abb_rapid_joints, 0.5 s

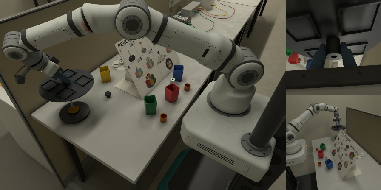R joints -36 59 50 -23 92 -48, 639 318 209, -3 -50 -86, 100 -4 -1, 29. Torso joints 491. Base. Camera -9 670 703, 44 -61 -66, -81 -58 -1
MoveAbsJ [-36.3,59.0,49.5,-22.7,91.7,-48.1], vmax, fine, tool0;
g_MoveTo 29.3;
Set_torso [490.7];
Set_base [0.0,0.0,0.0];

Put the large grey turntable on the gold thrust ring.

MoveAbsJ [-36.0,60.5,46.6,-23.0,92.3,-49.2], vmax, fine, tool0;
g_MoveTo 19.5;
